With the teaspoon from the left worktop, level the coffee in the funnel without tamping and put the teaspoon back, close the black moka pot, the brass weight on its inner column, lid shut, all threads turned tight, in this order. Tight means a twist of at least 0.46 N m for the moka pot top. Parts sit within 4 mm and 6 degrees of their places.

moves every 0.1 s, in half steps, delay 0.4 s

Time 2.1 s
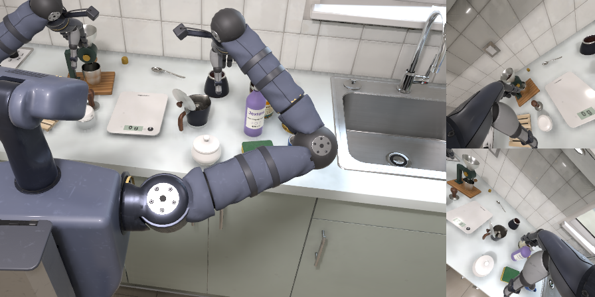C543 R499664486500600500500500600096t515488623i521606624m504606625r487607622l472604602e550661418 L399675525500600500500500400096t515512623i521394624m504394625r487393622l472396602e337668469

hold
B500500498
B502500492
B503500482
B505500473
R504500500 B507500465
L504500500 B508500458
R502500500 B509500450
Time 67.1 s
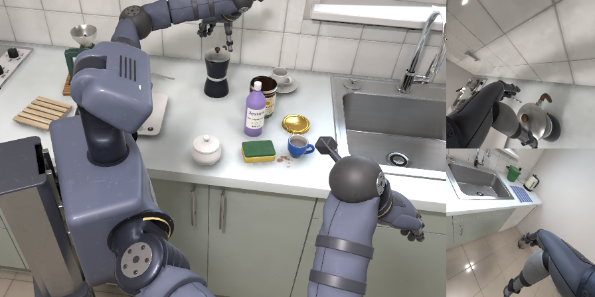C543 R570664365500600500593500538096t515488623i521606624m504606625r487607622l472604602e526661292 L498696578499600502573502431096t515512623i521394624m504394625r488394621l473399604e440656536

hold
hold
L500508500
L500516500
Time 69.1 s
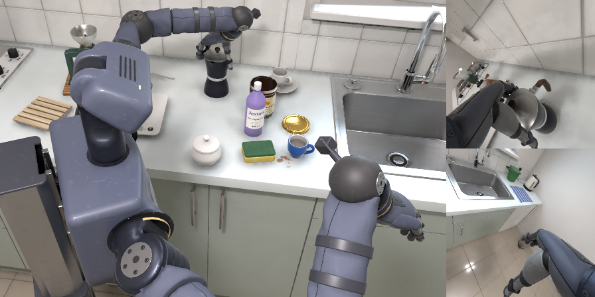C543 R570664365500600500593500538096t515488623i521606624m504606625r487607622l472604602e526661292 L498709576500600500577500436096t515513623i521396625m504401625r488401621l473407608e440660537

Lm500505500r500506500l499500499
Lt500493502i500506502m500502500r500499500l499490497
Lt500479504i499513503m500505500
Lt501466505i499520504m500508500
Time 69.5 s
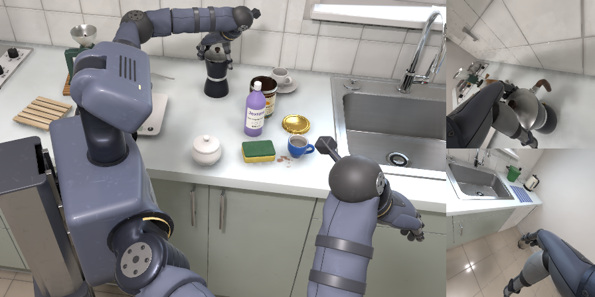C543 R570664365500600500593500538096t515488623i521606624m504606625r487607622l472604602e526661292 L498709576500600500577500436096t515513623i521396625m504408625r488409621l474417611e440660537

Lt501465503i499522503m500510499
Lt501465503i499524502m500514499r500502500l500501500
Lt501466502r500503500
Lm500515498
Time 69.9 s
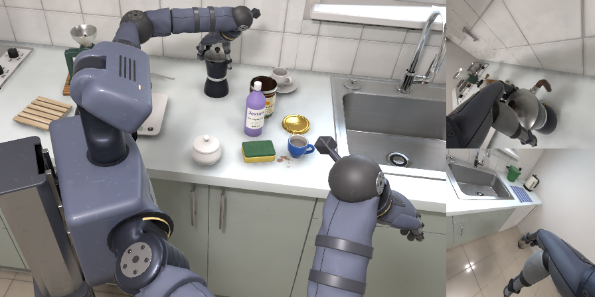C543 R570664365500600500593500538096t515488623i521606624m504606625r487607622l472604602e526661292 L498708576500600500577500436088t515507624i521398625m504408625r488409621l473409608e440660537

Li499519502
hold
L500508500
L500512500500502502500
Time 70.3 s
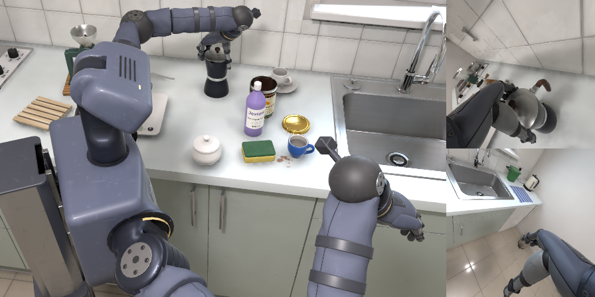C543 R570664365500600500593500538096t515488623i521606624m504606625r487607622l472604602e526661292 L498708576501600500577500436084t515504625i521403625m504408625r488411621l474413610e440660537

L498512500500520502500
L498512502500542502500
L498512504500568500500e438512506
L496512504500590502500e416520505
L496512504500600502500t499468502m502515499e406532502
L498512504500600502500
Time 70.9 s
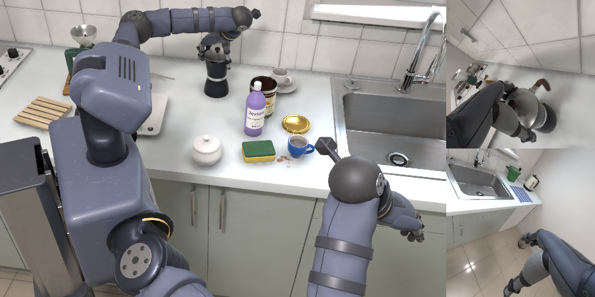C543 R570664365500600500593500538096t515488623i521606624m504606625r487607622l472604602e526661292 L498709576501600500566500425083t516504625i521402625m503409625r488411621l474413610e436660538

L499512506500600500500
L501512506502602500500
L501512506502602500500
L501512506500602500500t499468502
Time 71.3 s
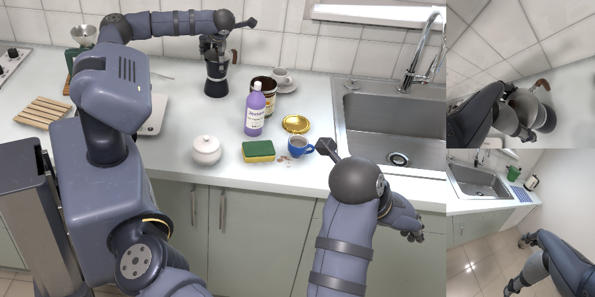C543 R570664365500600500593500538096t515488623i521606624m504606625r487607622l472604602e526661292 L497709577500600499513499401084t516504625i521402625m504409625r488411621l474413610e419666538

L503512506500600500500
L503512506502596500500
L502512504502594500500
L502512504500592500500
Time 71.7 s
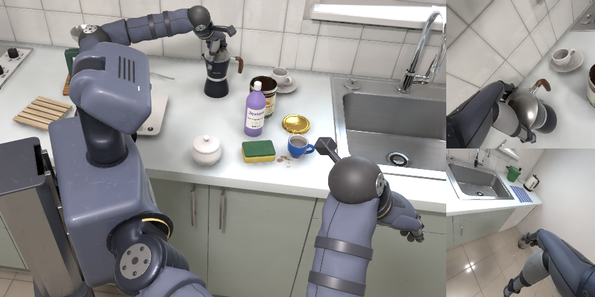C543 R569664365500600500593500538096t515488623i521606624m504606625r487607622l472604602e526661292 L497709577500600499443499418084t515505625i521402625m504408625r488411621l474413610e406674536

L504512504500594498500e541472508
L504512504500596498500
L504512504500596500500
L504512502500598500500
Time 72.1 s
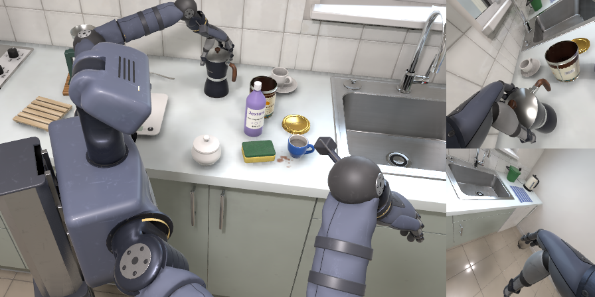C543 R569664365500600500593500538096t515488623i521606624m504606625r487607622l472604602e526661292 L498709578499600500402499482084t514504625i521403625m504408625r488411621l474413610e407674536

L504512502498588500500
L504512502498570500500
L504512500498544500500
hold
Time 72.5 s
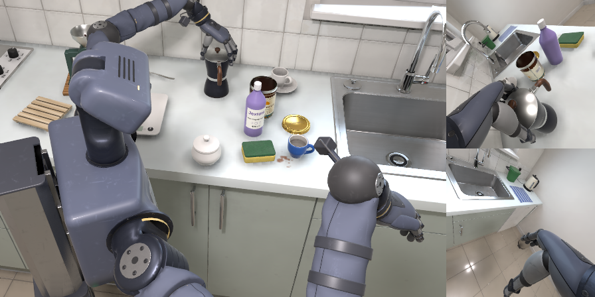C543 R569664365500600500593500538096t515488623i521606624m504606625r487607622l472604602e526661292 L498709578500600501409500541084t514504625i521403625m504409625r488411621l474413610e424667539

L502512500500506500500
hold
L502512502t501468503
hold
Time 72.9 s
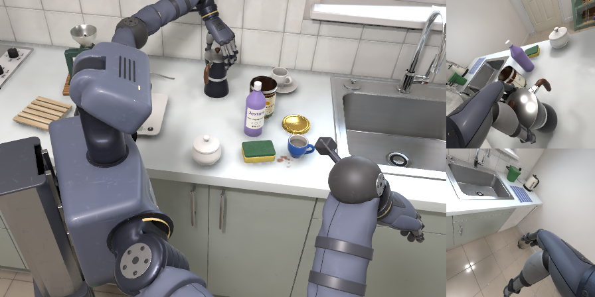C543 R570664365500600500593500538096t515488623i521606624m504606625r487607622l472604602e526661292 L499709578500600500434500576084t514505625i521403626m504409625r488411621l473412610e438666538

hold
R501504512504498502500 L502508500
R499510526509496505500 L500502500t501465503i499517502m500513499
R495520551517494508500 L497490490498494500500e476490500
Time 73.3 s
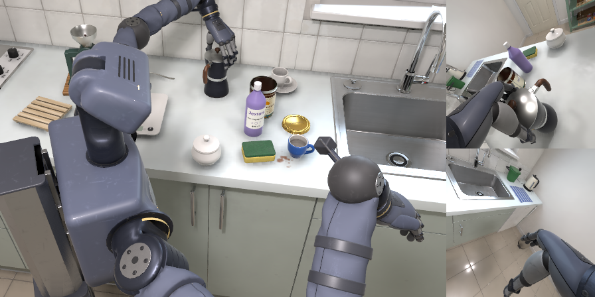C543 R569664365500600500593500538096t515488623i521606624m504606625r487607622l472604602e526661292 L499709578501600501435500576086t514507625i521403626m504409625r488411621l473412610e438666538

R489530573528490513500 L493474475498488500500
R485540592536486516500 L487456453498480500500t501468502i499518501m500515498
R480544603542484520500 L481444432500472498500
R481548609545484524500 L478434422500466498500
